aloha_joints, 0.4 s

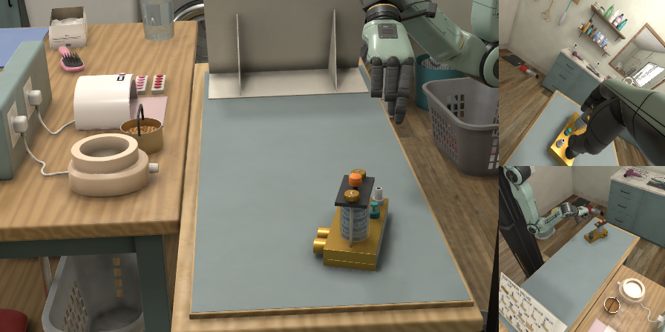R joints -5 -5 138 44 -102 -43, 395 189 226, 8 20 -98, 33 92 22, 38, tips 20 16 148, 20 95 150, 8 52 89, -13 48 79. Torso joints 793. Base. Camera 1059 1447 808, -26 -86 -44, -95 31 -3
[-0.087, -0.094, 2.417, 0.777, -1.779, -0.754, 0.33, 0.020, 0.016, 0.148, 0.020, 0.095, 0.150, 0.008, 0.052, 0.089, -0.013, 0.048, 0.079, 0.793, 0.000, 0.000, 0.000]

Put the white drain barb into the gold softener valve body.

[-0.061, -0.110, 2.484, 0.798, -1.779, -0.690, 0.33, 0.020, 0.016, 0.148, 0.020, 0.096, 0.150, 0.008, 0.052, 0.089, -0.013, 0.048, 0.080, 0.793, 0.000, 0.000, 0.000]
